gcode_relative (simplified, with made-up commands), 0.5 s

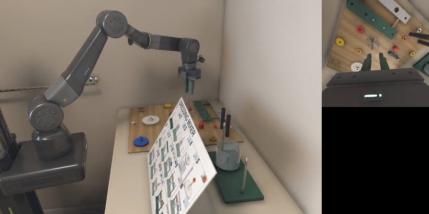R 704 152 168, 0 -1 -100, 50 -86 0, 23. Base. Camera 333 -893 632, 19 88 -44, 97 -23 -5

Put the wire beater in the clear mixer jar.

G91 G1 X-0.5 Y11.9 Z-11.1
